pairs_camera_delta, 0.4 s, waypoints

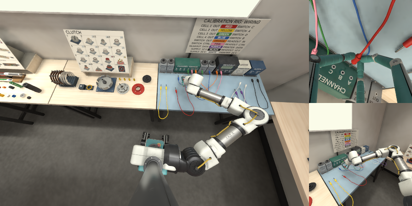R 278 -212 997, -3 -18 98, -99 14 0, 6, tips 0 -19 198, 3 3 197, -5 3 198. Base. Camera 924, -1 -36 -93

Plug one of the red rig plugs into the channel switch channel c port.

position x=+17 y=-72 z=+42 rotation rx=+0.5 ry=+4.6 rz=+4.5 grip=+24 thumb thumb_x=+0 thumb_y=+24 thumb_z=-9 index index_x=-29 index_y=-18 index_z=-17 middle middle_x=+31 middle_y=-18 middle_z=-18 | base forward=+0 left=+0 turn_left=+0.0
